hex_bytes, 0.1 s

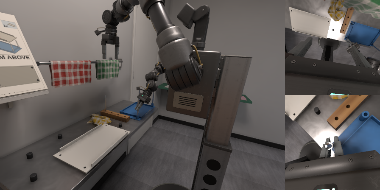R -14 396 989, -49 82 -30, -51 0 86, 11. L -189 27 869, 0 100 0, 40 0 92, 110. Base. Camera 487, 2 28 96, 100 -7 0

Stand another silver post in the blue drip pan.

7ED7FB812800800800FFE800800800800800800000800800800
